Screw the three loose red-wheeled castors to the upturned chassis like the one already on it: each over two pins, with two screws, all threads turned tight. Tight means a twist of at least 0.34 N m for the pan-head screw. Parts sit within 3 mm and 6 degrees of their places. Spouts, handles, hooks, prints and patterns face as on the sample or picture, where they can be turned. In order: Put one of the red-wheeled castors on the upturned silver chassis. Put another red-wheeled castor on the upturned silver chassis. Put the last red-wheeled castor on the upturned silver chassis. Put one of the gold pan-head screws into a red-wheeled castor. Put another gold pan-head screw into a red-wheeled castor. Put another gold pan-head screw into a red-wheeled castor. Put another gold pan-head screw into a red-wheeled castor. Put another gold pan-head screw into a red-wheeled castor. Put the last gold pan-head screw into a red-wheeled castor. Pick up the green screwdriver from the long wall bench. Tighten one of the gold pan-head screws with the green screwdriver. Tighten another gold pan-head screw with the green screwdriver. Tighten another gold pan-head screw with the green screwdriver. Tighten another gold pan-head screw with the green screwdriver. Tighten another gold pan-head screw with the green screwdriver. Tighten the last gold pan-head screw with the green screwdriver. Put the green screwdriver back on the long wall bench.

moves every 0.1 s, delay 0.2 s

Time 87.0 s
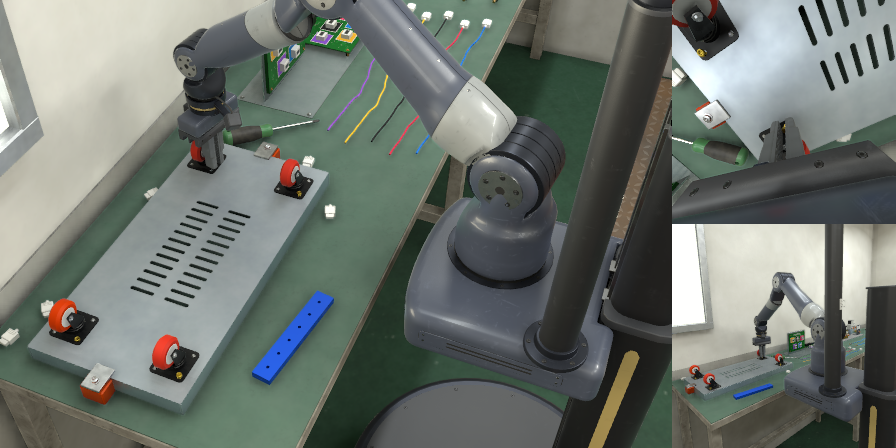C545 R445756549500600500443500418008e501643516

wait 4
R501499499
hold
hold
hold
R501500500
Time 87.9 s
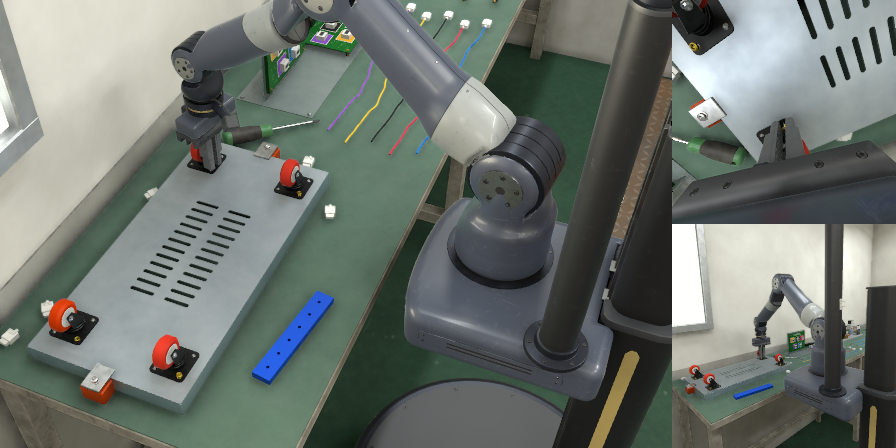C545 R444757549500600500443500418008e500645516

R501502500
R501504499
R501505499
R501505500
R501505500
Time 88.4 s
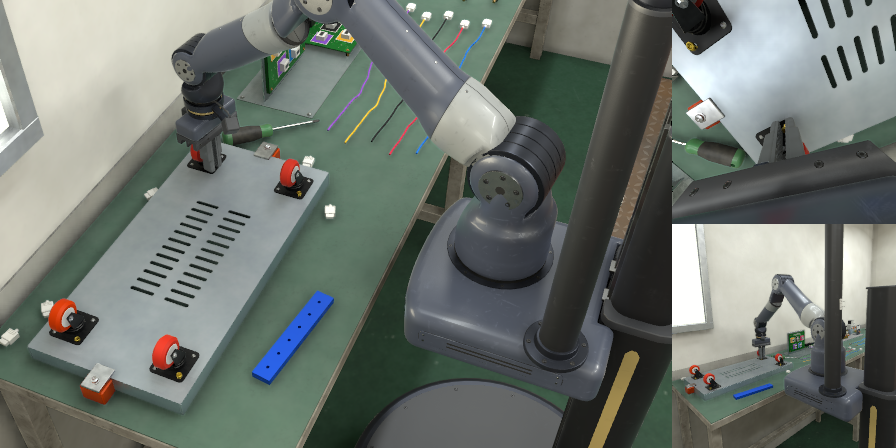C545 R444758549500600500443500418008e500645516

R501506500
hold
hold
R501499500
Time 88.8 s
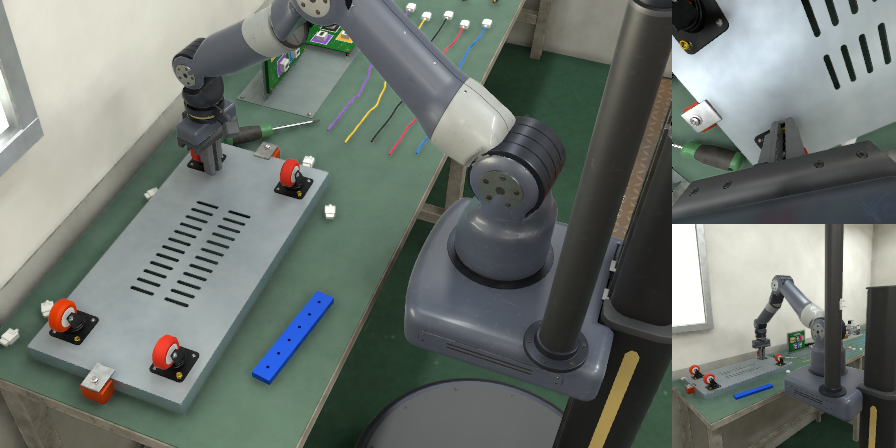C545 R444760549500600500443500418008e499647517

hold
hold
hold
R501499500500500500510
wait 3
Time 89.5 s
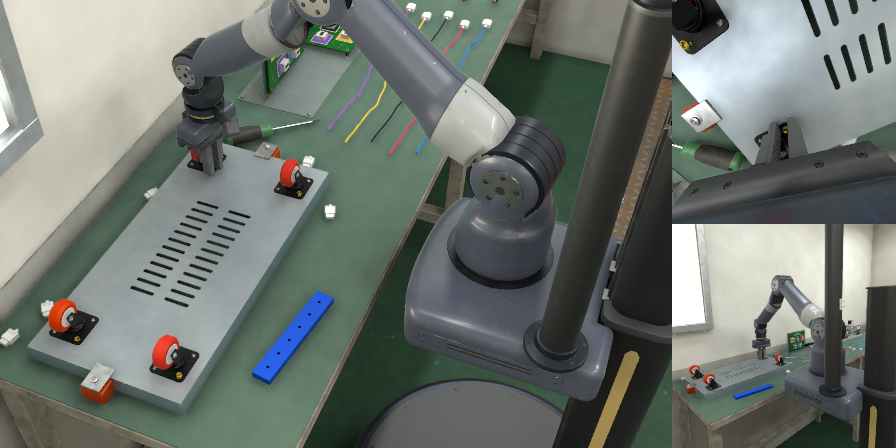C545 R444760549500600500443500418017e499646517

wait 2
R503493498
R505488497
R505486497
R505489497
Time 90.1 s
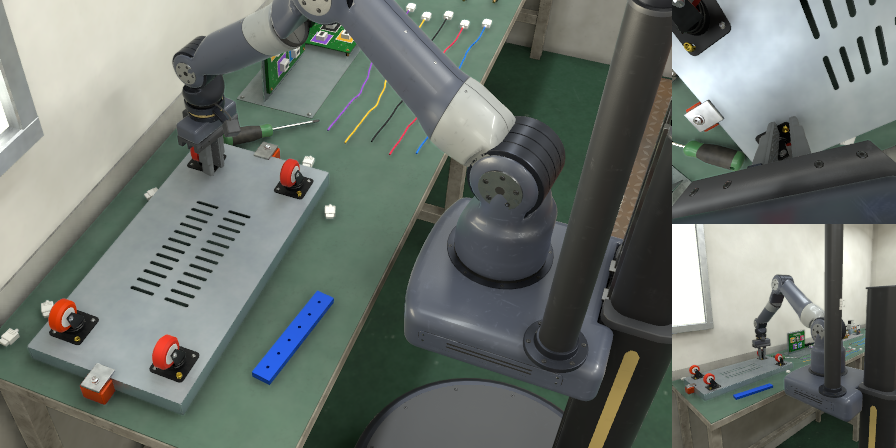C545 R445757548500600500443500418018e500644516

R503493498
R502497499
hold
hold
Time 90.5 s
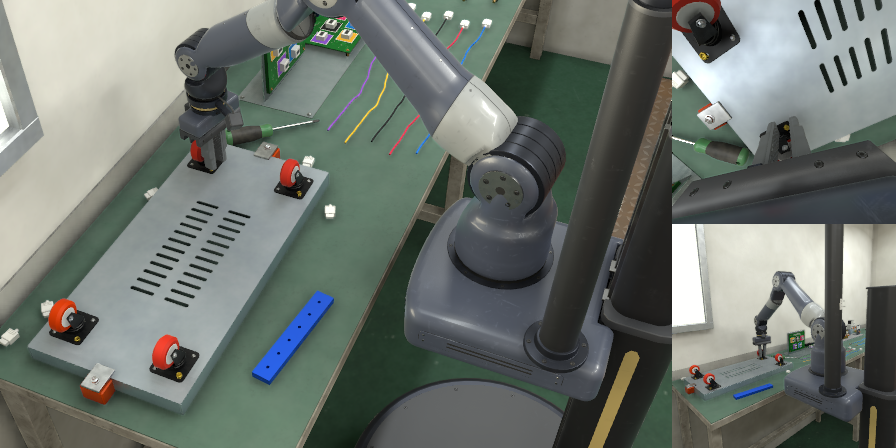C545 R446754548500600500443500418018e501642515

R501490500500500500532
R501478500
R501466501500501500500
R502459502500505500500
R503463507501515499500
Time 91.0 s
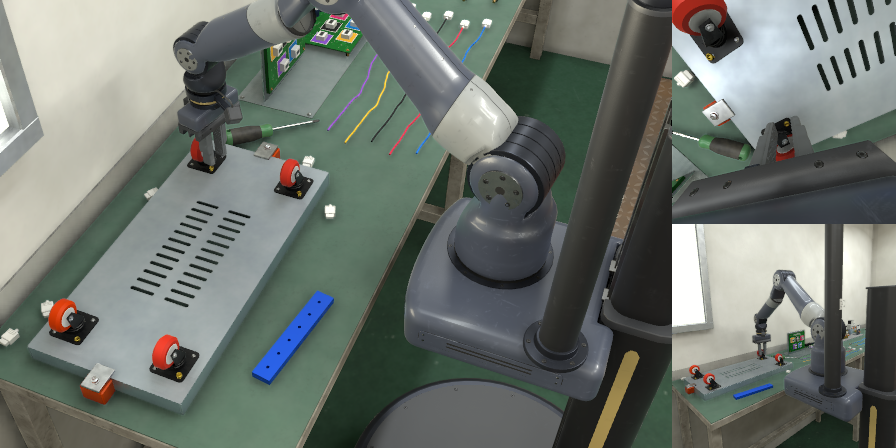C545 R446748548500600500443500418031e504638513

R504473513501525498500
R504488517502531497500
R505498518502534497500
R505505518502534498500
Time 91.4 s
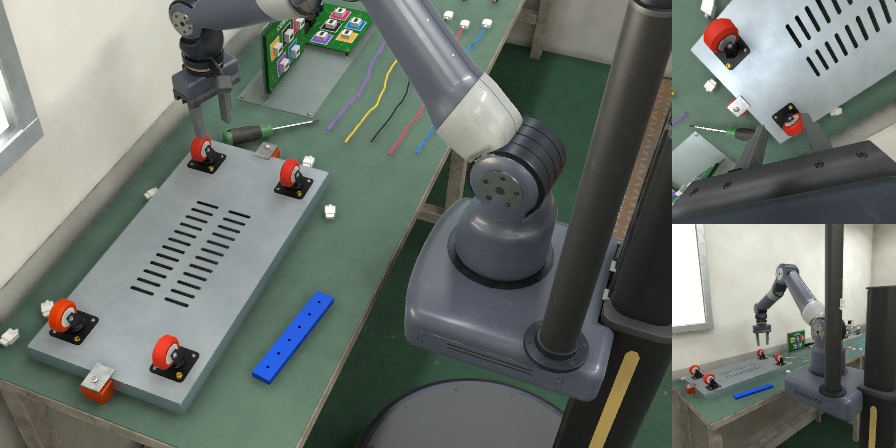C545 R447734552502600501423502437050e508635513

R505508518503534498500
R505512518504534498500
R505513517504533498500
R506513517505534498500
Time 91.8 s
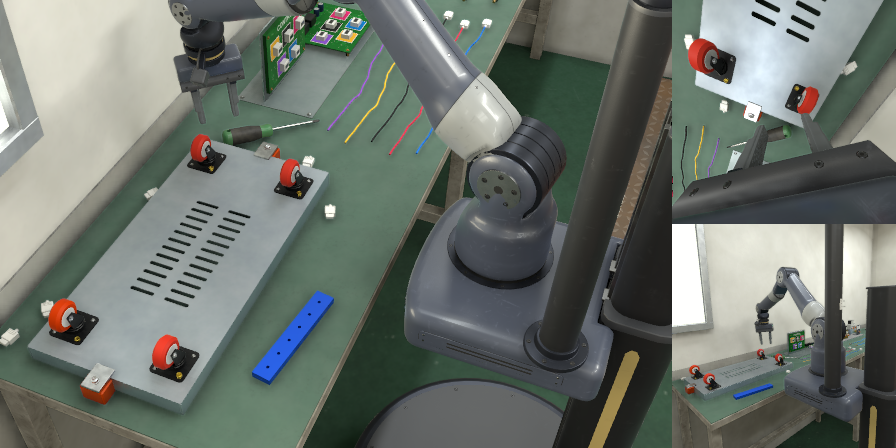C545 R448736559507600502403507477050e506638517

R505512517505534498500
R505513518505534499500
R505514518506534499500
R505513517507533499500
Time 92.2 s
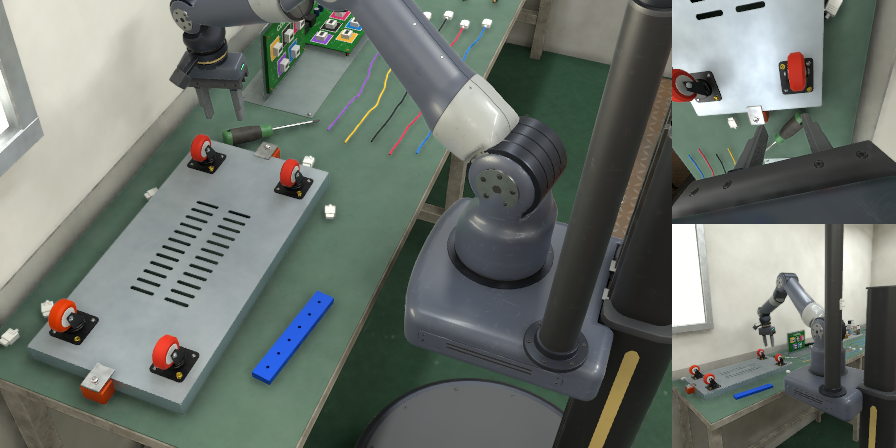C545 R450743567512599504407510535050e503646523

R505513517507533499500
R506513518507534499500
R505514517507532500500
R504515512505524500500
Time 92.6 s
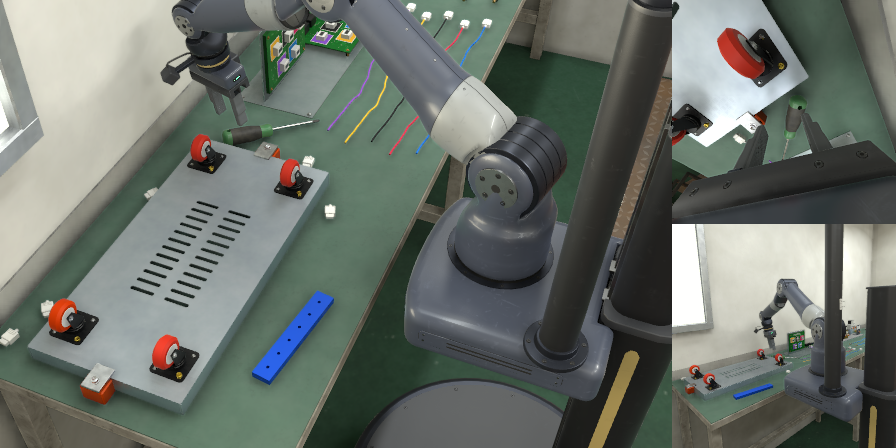C545 R452748574516598506431507572050e501651526

R503514507503514500500
R501509503502506500500
hold
hold
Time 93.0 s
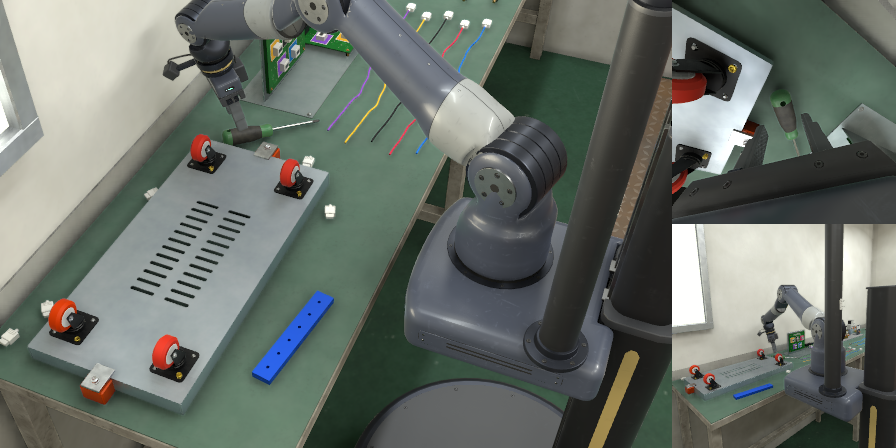C545 R453755580520598507463501593050e500659530

hold
R501507499
R501514499
R501518500
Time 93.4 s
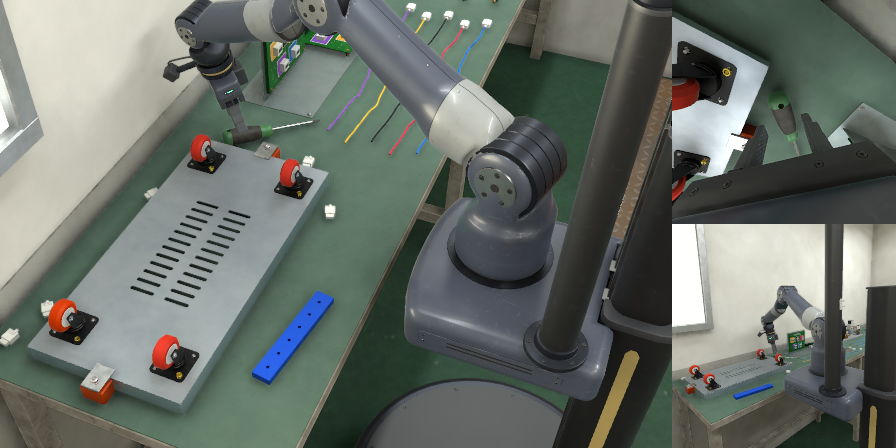C545 R453756580520598508463500593050e500658530

R501518500
R501517500
R500513500
R501507499
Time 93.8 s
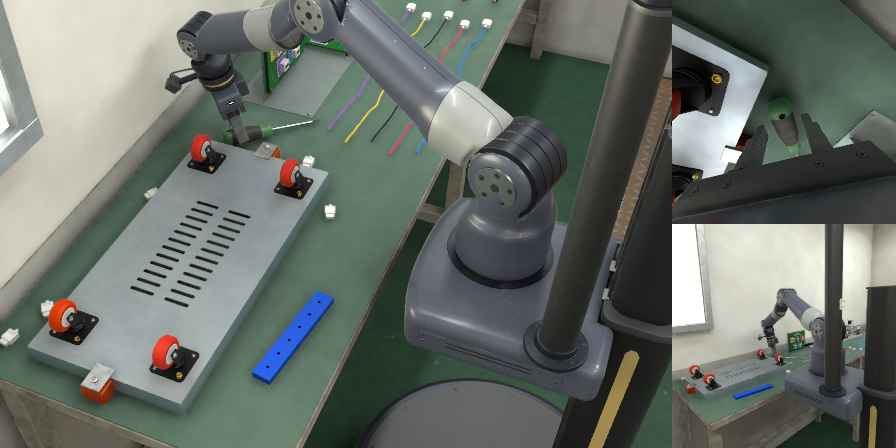C545 R453764580520598507463500593050e498664531

hold
hold
hold
R501499500500500500460
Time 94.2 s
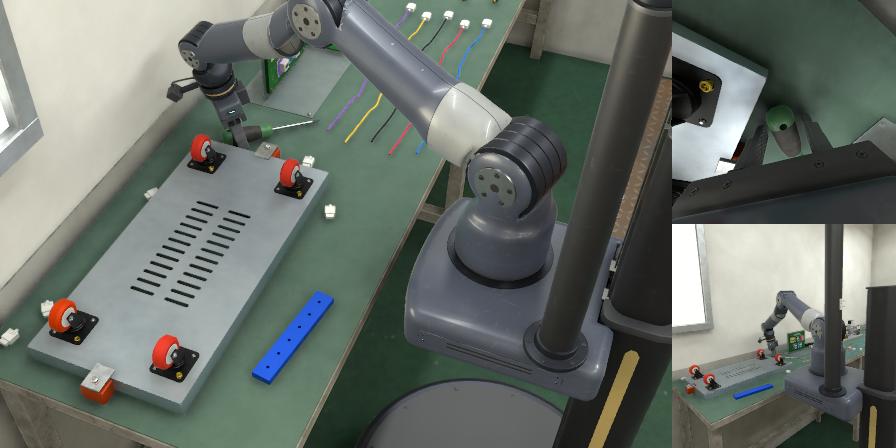C545 R453767580520598508463500593050e498665531

R501499500500500500460
R501500500500500500460
R500500500500500500461
hold
hold
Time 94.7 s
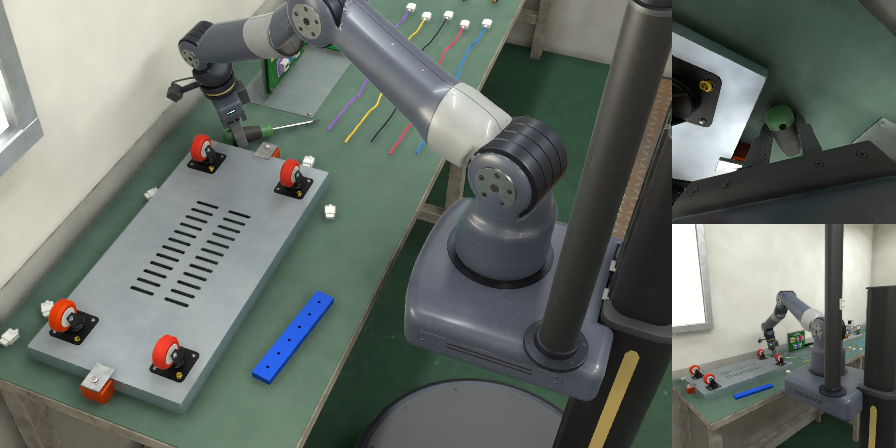C545 R453767580520598507463500593033e497665531

hold
hold
R501489499500500501505
R501478499
R502463500500500500500
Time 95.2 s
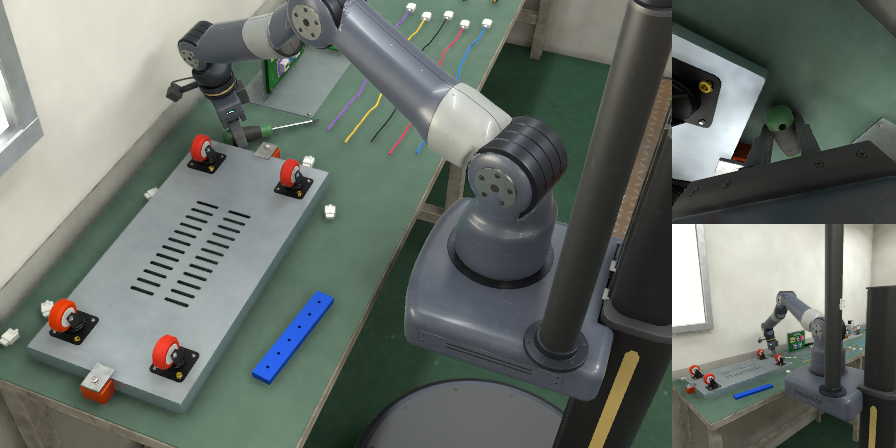C545 R453767580520598507463501593032e497665531

R503454499499499499500
R507449496499495499500
R514450491497490498500
R525458484494482497500
